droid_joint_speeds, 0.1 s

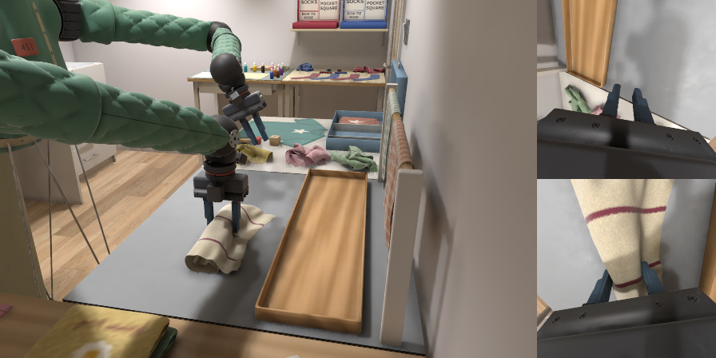R joints 87 50 -112 114 -103 69 -16, 670 -222 33, 0 0 -100, 99 -12 0, 49. L joints 79 43 -93 121 -127 78 -14, 711 93 141, 42 -5 -90, -90 10 -43, 23. Torso joints 715. Base. Camera 875 -1063 494, -11 92 -38, 99 12 -1

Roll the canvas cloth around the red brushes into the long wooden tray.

[0.01, 0.00, 0.01, 0.01, 0.02, 0.02, 0.00, 0.58, 0.00, 0.00, 0.00, 0.00, 0.00, 0.00, 0.00, 0.79, 0.000, 0.000, 0.000, 0.00]
